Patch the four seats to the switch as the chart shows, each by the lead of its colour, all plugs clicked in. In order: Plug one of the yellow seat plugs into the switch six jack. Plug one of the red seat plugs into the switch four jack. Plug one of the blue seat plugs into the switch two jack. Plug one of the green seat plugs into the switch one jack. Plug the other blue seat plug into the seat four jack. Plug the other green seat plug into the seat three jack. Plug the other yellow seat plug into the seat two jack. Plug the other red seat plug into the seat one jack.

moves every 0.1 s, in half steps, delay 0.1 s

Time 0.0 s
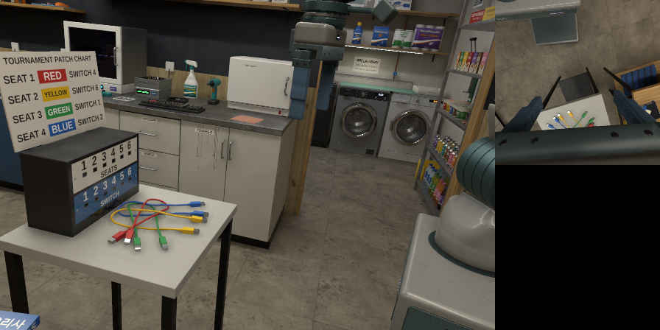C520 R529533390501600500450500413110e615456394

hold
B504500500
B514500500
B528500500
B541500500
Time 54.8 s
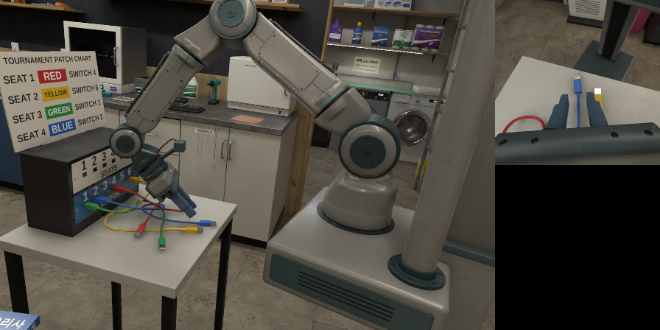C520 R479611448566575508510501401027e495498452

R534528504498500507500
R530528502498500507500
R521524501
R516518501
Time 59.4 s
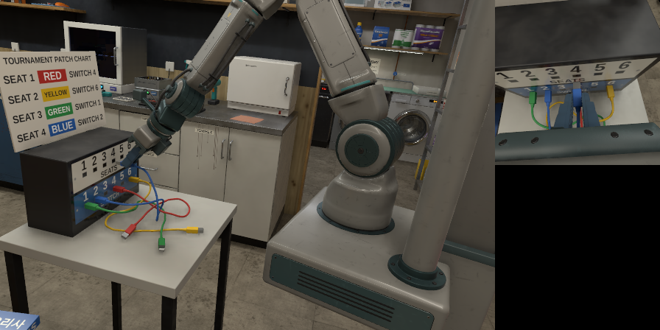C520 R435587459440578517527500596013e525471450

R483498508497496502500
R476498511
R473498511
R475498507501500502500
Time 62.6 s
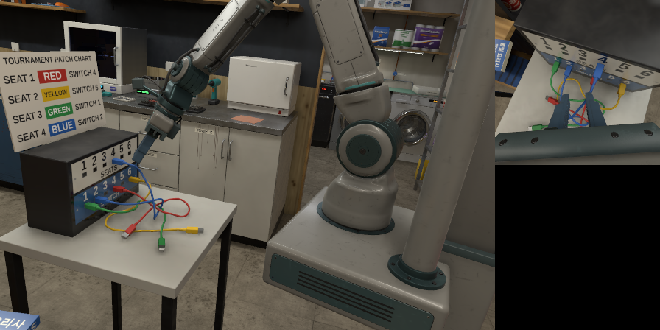C520 R443581451452587488478501598024e532466445

R535532463500428500500
R532536466498428504500
R530540470496428505500e476534551
R529542472494426505500e463536541
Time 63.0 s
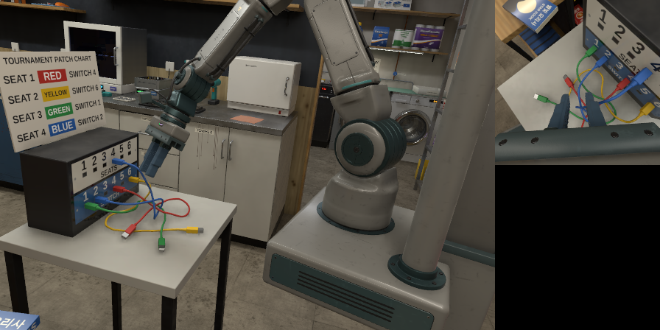C520 R451588443464587467433501575024e531470455

R528544471492426503500e454538528
R528544471491428505500e447540516
R526544472491428505500e439542499
R526544472492430503500e433540486
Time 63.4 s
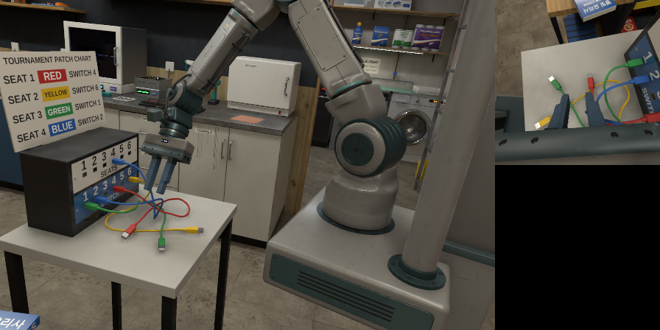C520 R457597438483584448405500532024e522478462

R525546470493434501500e437544491
R522544470493448501500e448542498
R518540474494462499500e458536495
R511530479497478500500e469524489
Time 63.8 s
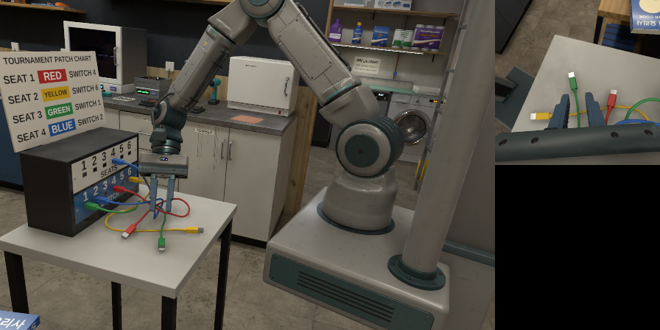C520 R462606432507581441401499487024e510487460

R507522482497490500500e477516487
R503510490
R502504499
hold
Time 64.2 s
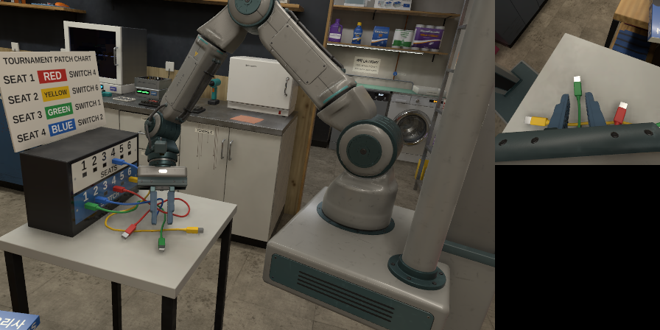C520 R463611428513579441403499477024e505490458

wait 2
R501512492
R502526483
R504534476500500497500
R504532476
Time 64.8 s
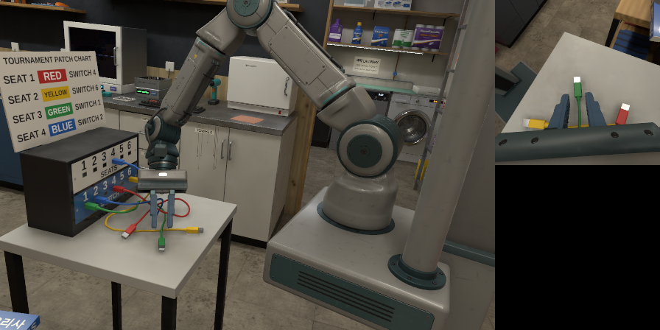C520 R464613427513579441403499477024e504492458

R504524482
R503516488
R502510493
R501508494500500500476
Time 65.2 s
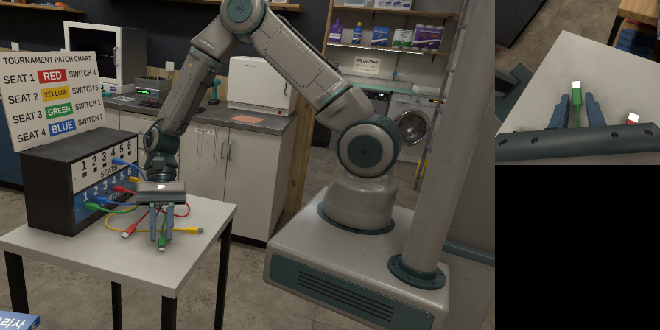C520 R464618423514579441403500477024e501495458

R500504497
hold
hold
R502500499
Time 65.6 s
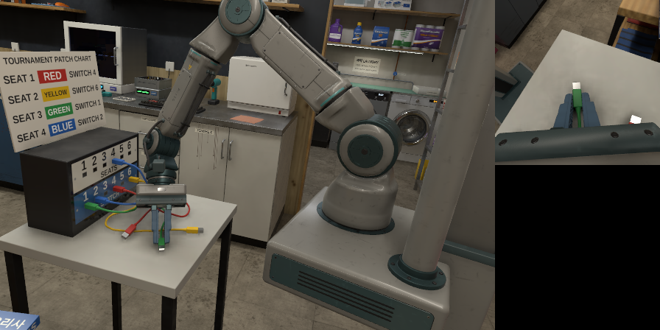C520 R464619422514579441403500477013e500495458

R500490500500502500500
R498480501500506500500
R493466508501516502500
R489458511503528500500
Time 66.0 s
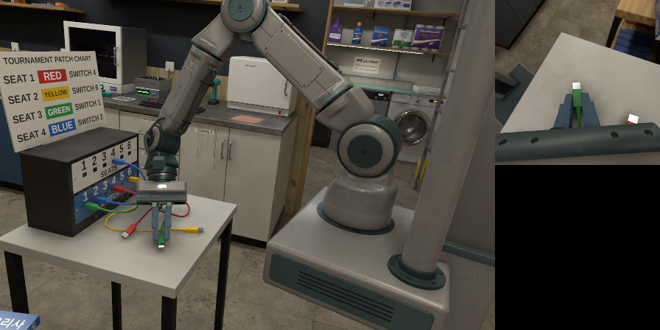C520 R464617423512579441402500480013e501494458

R482454519506542501500
R476456524507554499500
R474458528510562500500
R470462530512566499500
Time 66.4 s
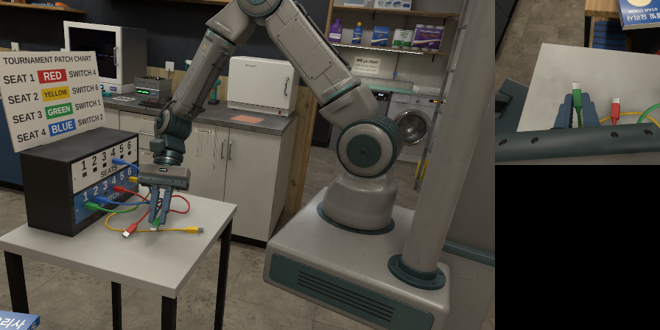C520 R460608427494582443401501512013e509485457

R470464530513568497500
R469464529512568496500
R469464529511568494500
R470464530509568493500
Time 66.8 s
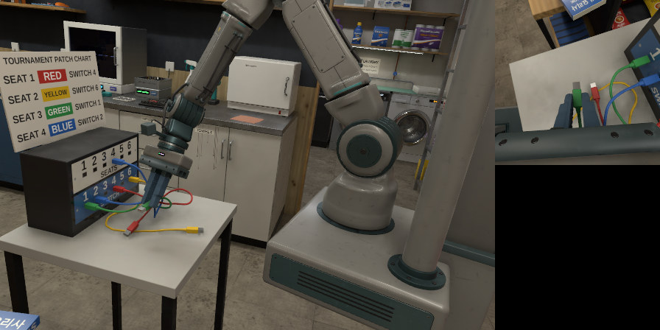C520 R454600433472587459417500556013e518476451

R470464530507568492500
R470462530505568494500
R469464529503568498500
R469464529500568500500
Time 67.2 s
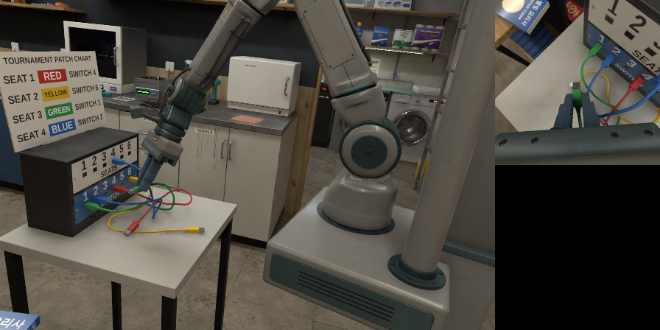C520 R447592440460590482458500591013e523469437

R470466530499568506500
R470468530499568511500
R468478530499564516500
R464488528501554517500
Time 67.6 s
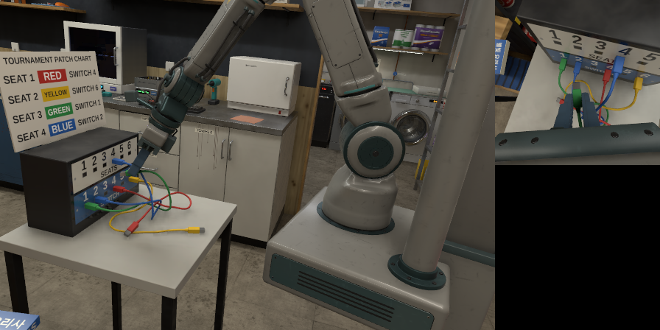C520 R442586445451587499498500600013e525467431

R469500522504538515500
R478502517503522510500
R481502512503514510500
R482502509503510510500
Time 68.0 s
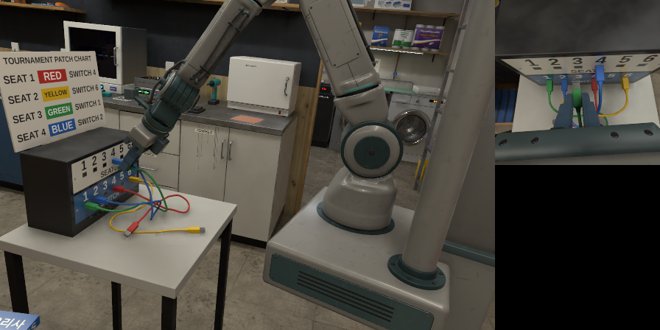C520 R436586449445582513522499597013e524468435

R482504506502506509500
R484502505501502507500
R490502503
hold
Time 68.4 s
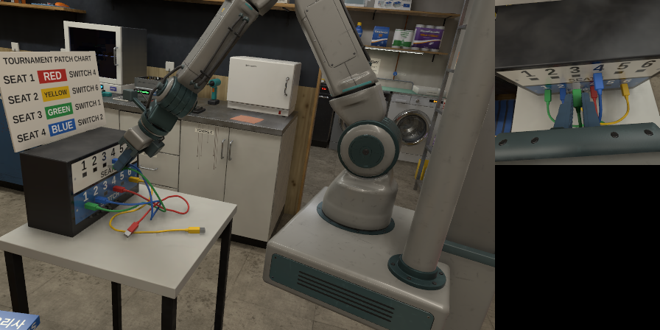C520 R432587450441579517527500596013e522470443

hold
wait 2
R498500501
R490500503500502503500
R481500505
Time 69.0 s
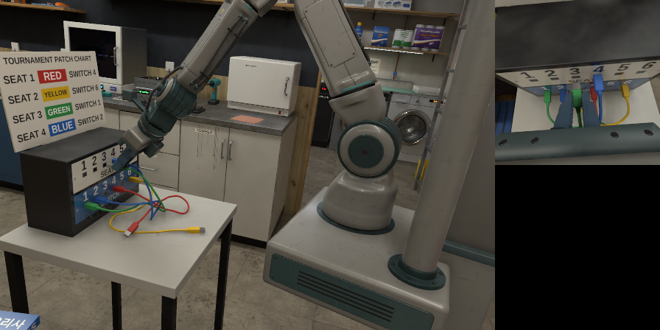C520 R432587450441579516526500596013e522471443

R475500507498502501500
R473500508
R475498507504500502500
R478498507508500504500
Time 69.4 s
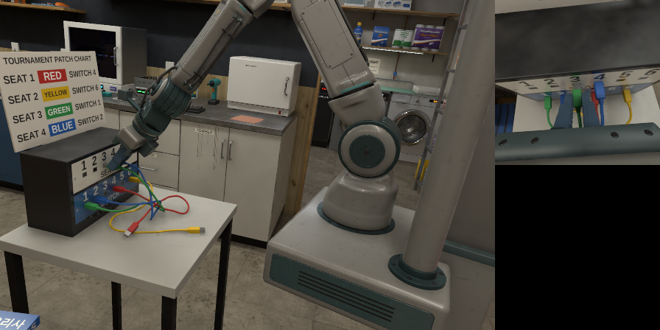C520 R429587451441579516527501596013e520472443

R485498504506500505500
R488498504505500509500
R488498504497500510500
R484498505492500509500
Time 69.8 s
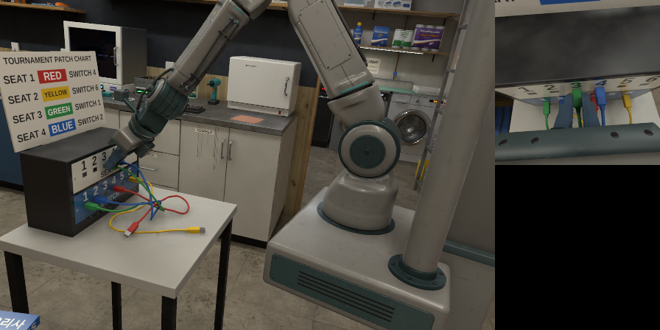C520 R427587452439577519528498596013e518473444

R482496506491500505500
R482496506496500501500
R481496507502500499500
R479496506507502499500
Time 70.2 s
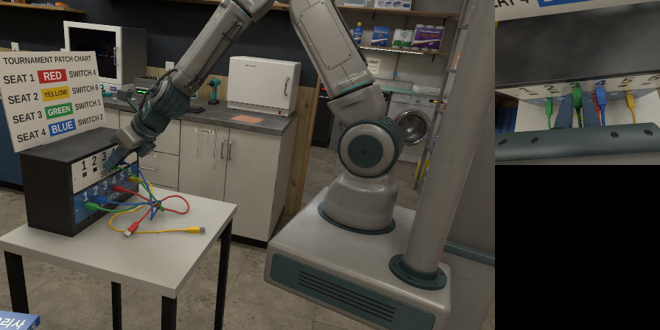C520 R427587452438577514527504596013e519474447

hold
hold
hold
R490498503501500502500
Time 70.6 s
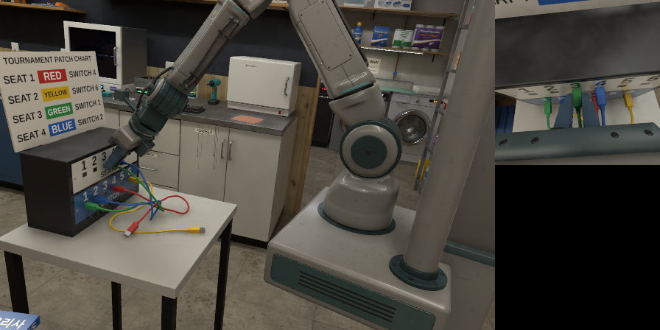C520 R427587452440578517528501596013e518473443

R498498501
R500498500
R503498500498502501511
R503490500
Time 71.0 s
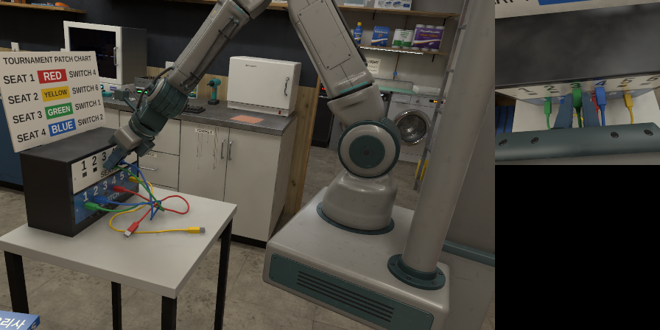C520 R427587452440578517528500596013e519473443

R506482498
R515474493500502500500
R524472492500506500500
R534474489500518500500
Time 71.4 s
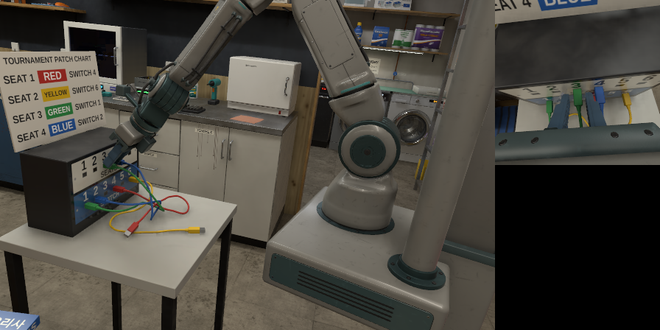C520 R428584451440578517529501596024e521471440

R541482488500532500500
R545496486500548500500
R543510487499560498500
R541520488500566497500
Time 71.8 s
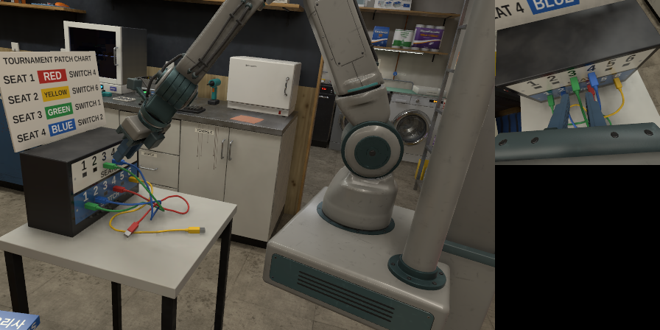C520 R436580449444578529548501588024e526467432

R539524488500570497500
R536524487500572500500
R534524489500572500500
R533526490500570500500
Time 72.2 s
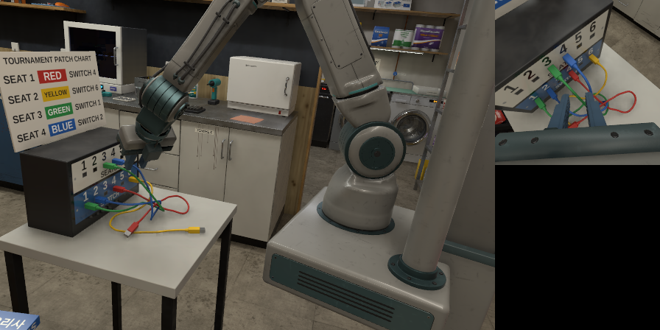C520 R444584447465578551583501556024e520469426

R533528490499570498500
R533528490499570498500
R533528490499572498500
R531528491500572500500
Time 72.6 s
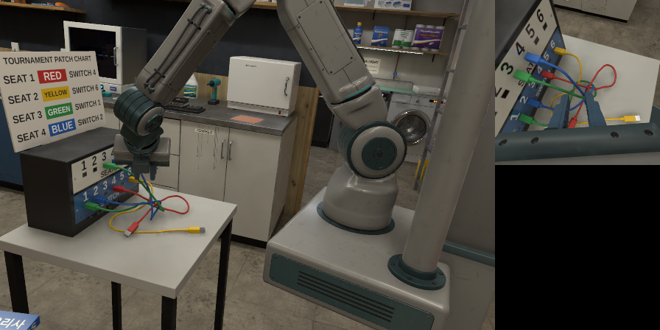C520 R451589444493579561600501510024e511476423

R531528491500570500500
R532528493499570498500
R532526493499570498500
R531526491499570498500
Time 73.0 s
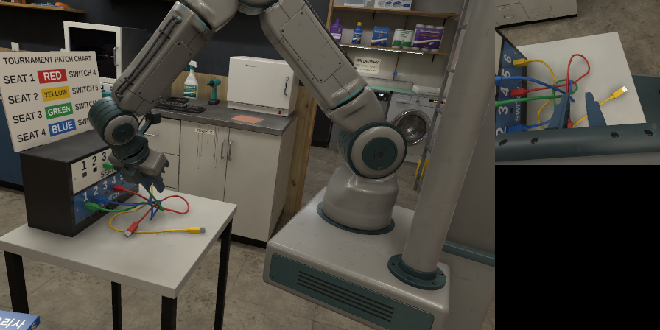C520 R457595442524579557592501461024e502483423

R533528490500570500500
R533528490500570500500
R532528493498570501503
R534528492497568500500
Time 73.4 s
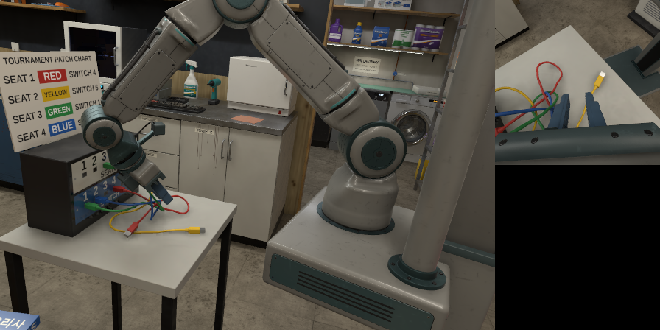C520 R464601440548579539562501422024e496490426

R532530493498562501500
R532532496500550500500
R530530497500536500500
R523526500499520498500
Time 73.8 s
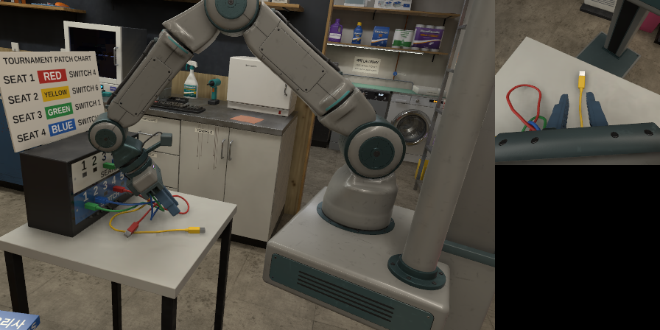C520 R470607439559579515524501403027e494493432

R516518501498508501500
R507510499
R504502499500500500500
hold
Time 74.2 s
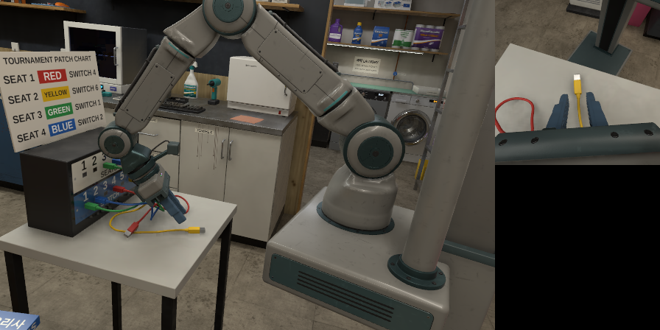C520 R474611439560579509514500401027e493494434

hold
hold
R510512503
R518524504498502501500
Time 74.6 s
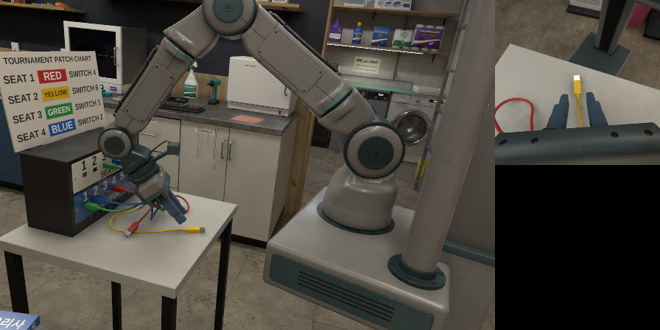C520 R474611439561579509514500401027e493495434

R526532505
R526530505
R520524503
R511518501
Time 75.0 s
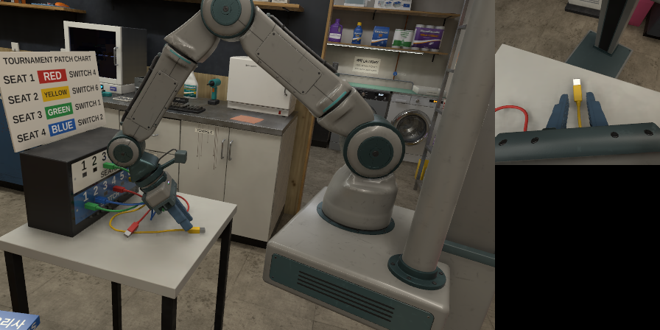C520 R478616440561579508513500401027e492496435

R508512501
R507508502500500500473
hold
hold
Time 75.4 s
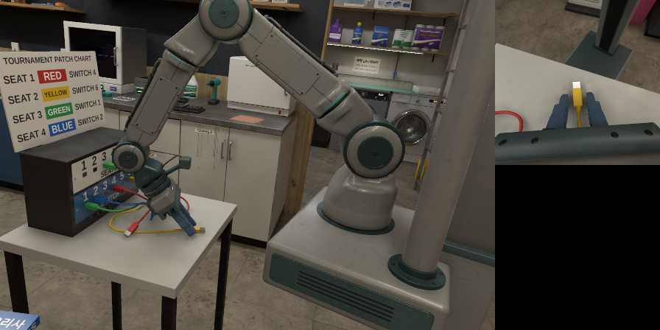C520 R480619440560579508514500401025e492497436

hold
R503500498
R503490498500498500500
R503478500500492500500
